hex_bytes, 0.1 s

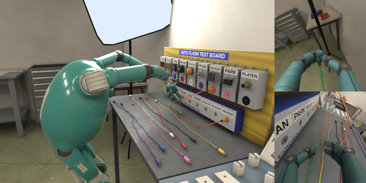R 258 380 1195, 24 53 -81, -81 -36 -47, 20, tips 0 -19 145, 12 18 146, -12 19 147. L 21 381 1848, -34 53 78, 92 35 16, 0, tips 0 8 144, 12 1 143, -12 -15 147. Base. Camera 462, 0 25 97, 100 2 0

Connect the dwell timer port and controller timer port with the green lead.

7F97FD7FF7DB80880BD678008008008008008008008008008137F5817800800800FFF800800800800800800800800800800800800
